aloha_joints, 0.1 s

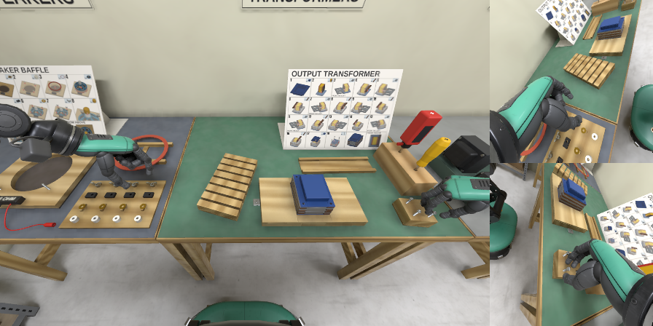R joints 22 99 -47 82 147 -60 -98, 360 -524 65, 0 0 -100, 50 87 0, 19, tips 15 30 125, 24 64 125, 6 64 125, -10 40 66, -22 39 60. L joints 9 57 7 121 85 -83 -14, 401 264 165, -12 -12 -99, -71 70 1, 26, tips 15 -18 125, 15 -75 126, 6 -43 74, -10 -40 66, -22 -39 60. Torso joints 282. Base. Head 0 42. Camera 120 0 516, 68 0 -73, 0 -100 0
[0.150, 0.991, 0.130, 2.104, 1.482, -1.447, -0.252, 0.27, 0.015, -0.018, 0.125, 0.015, -0.075, 0.126, 0.006, -0.043, 0.074, -0.010, -0.040, 0.066, -0.022, -0.039, 0.060, 0.383, 1.722, -0.828, 1.433, 2.558, -1.039, -1.712, 0.20, 0.015, 0.030, 0.125, 0.024, 0.064, 0.125, 0.006, 0.064, 0.125, -0.010, 0.040, 0.066, -0.022, 0.039, 0.060, 0.282, 0.000, 0.000, 0.000, -0.003, 0.733]

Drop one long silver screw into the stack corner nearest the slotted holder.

[0.150, 0.991, 0.130, 2.103, 1.482, -1.447, -0.252, 0.27, 0.015, -0.018, 0.125, 0.015, -0.075, 0.126, 0.006, -0.043, 0.074, -0.010, -0.040, 0.066, -0.021, -0.039, 0.060, 0.383, 1.722, -0.828, 1.434, 2.558, -1.039, -1.712, 0.10, 0.015, 0.036, 0.125, 0.024, 0.059, 0.125, 0.006, 0.060, 0.125, -0.010, 0.040, 0.065, -0.021, 0.039, 0.060, 0.282, 0.000, 0.000, 0.000, -0.003, 0.733]
